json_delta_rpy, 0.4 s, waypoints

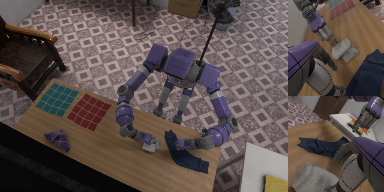R 555 -21 907, -5 18 -98, -26 95 19, 60, tips 15 9 125, 24 84 125, 6 84 126, -10 40 66. L 512 194 962, 1 0 -100, -26 97 0, 24, tips 15 -19 124, 15 -74 125, 7 -43 74, -10 -40 66. Base. Camera 948 116 2184, -47 -21 -86, -43 90 1

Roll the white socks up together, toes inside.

{"right": {"position": {"x": 6.6, "y": -33.1, "z": -12.7}, "rotation": {"roll": 18.7, "pitch": 5.1, "yaw": 3.3}, "thumb": {"thumb_x": 0.0, "thumb_y": -0.2, "thumb_z": 0.0}, "index": {"index_x": 0.0, "index_y": 0.2, "index_z": 0.0}, "middle": {"middle_x": 0.0, "middle_y": 0.2, "middle_z": 0.0}, "ring": {"ring_x": 0.0, "ring_y": 0.0, "ring_z": 0.1}}, "left": {"position": {"x": -0.2, "y": 0.0, "z": 0.1}, "thumb": {"thumb_x": -0.1, "thumb_y": 0.3, "thumb_z": -0.3}, "index": {"index_x": -0.1, "index_y": 0.3, "index_z": 0.0}, "middle": {"middle_x": 0.0, "middle_y": -0.1, "middle_z": 0.2}, "ring": {"ring_x": 0.0, "ring_y": 0.0, "ring_z": 0.1}}, "base": {"forward": -0.1, "left": 0.2, "turn_left": 0.0}}
